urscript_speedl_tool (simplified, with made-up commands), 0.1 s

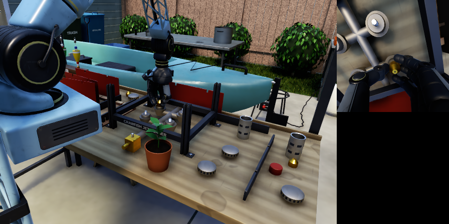R -24 452 1088, -1 100 1, -56 -1 83, 23, tips 0 -20 174, 30 10 174, 0 27 179, -30 9 174. Base. Camera 544, 1 42 91, 100 -3 0

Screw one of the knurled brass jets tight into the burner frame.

speedl(in_tool([0.010, -0.003, -0.001, -0.01, 0.00, 2.02]), a=5)
rq_move(240)
set_thumb([0.000, 0.000, 0.000])
set_index([0.000, 0.000, 0.000])
set_middle([0.000, 0.000, 0.000])
set_ring([0.000, 0.000, 0.000])
set_base([0.000, 0.000, 0.00])
